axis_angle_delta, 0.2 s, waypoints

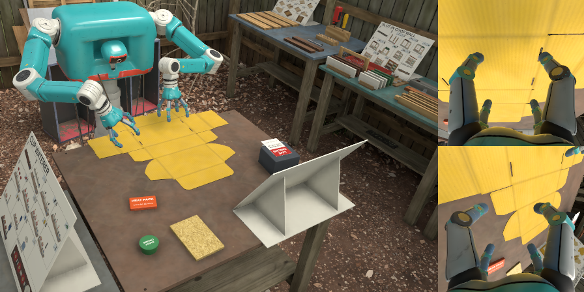R 598 -138 880, 12 54 -83, 79 46 41, 96, tips 0 -55 123, 55 0 123, 0 54 123, -54 0 123. L 453 136 826, 22 1 -98, -71 69 -16, 115, tips 0 65 124, 64 0 125, 0 -63 124, -63 0 125. Base. Camera 1822 -606 1706, -67 50 -55, 54 84 9

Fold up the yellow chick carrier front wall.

right position: -0.3 0.6 0.3; rotation: 0.63 0.64 -0.45 16.8; gripper: 8.8; thumb: 0.0 0.2 0.0; index: -0.4 0.0 0.0; middle: 0.0 -0.5 0.0; ring: 0.5 0.0 0.0
left position: 0.0 0.0 -0.1; rotation: -0.79 0.35 -0.51 0.1; gripper: 11.9; thumb: 0.0 0.2 -0.1; index: 0.3 0.0 -0.1; middle: 0.0 -0.3 -0.1; ring: -0.3 0.0 -0.1
base: 0.0 0.0 0.0
